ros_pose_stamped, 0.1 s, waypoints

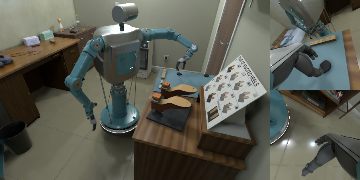R 108 -384 426, -49 -14 -86, 86 4 -50, 96, tips 15 -12 123, 21 106 124, 4 106 125. L 350 508 815, 0 0 -100, 26 96 0, 47, tips 15 -16 125, 24 -77 126, 6 -77 125. Base. Camera 1152 -711 1476, -65 52 -55, 62 78 1
right_pose: {position: {x: 0.1076, y: -0.3838, z: 0.4259}, orientation: {x: -0.654, y: -0.708, z: 0.227, w: 0.140}}
right_gripper: {position: 0.0960}
right_thumb: {thumb_x: 0.0150, thumb_y: -0.0121, thumb_z: 0.1230}
right_index: {index_x: 0.0212, index_y: 0.1057, index_z: 0.1242}
right_middle: {middle_x: 0.0041, middle_y: 0.1064, middle_z: 0.1253}
left_pose: {position: {x: 0.3501, y: 0.5083, z: 0.8146}, orientation: {x: 0.133, y: 0.991, z: -0.001, w: 0.001}}
left_gripper: {position: 0.0466}
left_thumb: {thumb_x: 0.0149, thumb_y: -0.0156, thumb_z: 0.1247}
left_index: {index_x: 0.0240, index_y: -0.0772, index_z: 0.1256}
left_middle: {middle_x: 0.0061, middle_y: -0.0773, middle_z: 0.1254}
base: {forward: 0.0000, left: 0.0000, turn_left: 0.000}

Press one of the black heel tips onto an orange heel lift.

right_pose: {position: {x: 0.1071, y: -0.3839, z: 0.4254}, orientation: {x: -0.654, y: -0.708, z: 0.227, w: 0.140}}
right_thumb: {thumb_x: 0.0150, thumb_y: -0.0120, thumb_z: 0.1231}
right_index: {index_x: 0.0212, index_y: 0.1056, index_z: 0.1243}
right_middle: {middle_x: 0.0040, middle_y: 0.1063, middle_z: 0.1253}
left_pose: {position: {x: 0.3502, y: 0.5078, z: 0.8147}, orientation: {x: 0.130, y: 0.991, z: -0.001, w: 0.000}}
left_gripper: {position: 0.0468}
left_thumb: {thumb_x: 0.0148, thumb_y: -0.0150, thumb_z: 0.1247}
left_index: {index_x: 0.0240, index_y: -0.0778, index_z: 0.1256}
left_middle: {middle_x: 0.0061, middle_y: -0.0776, middle_z: 0.1254}
base: {forward: 0.0002, left: 0.0003, turn_left: 0.000}
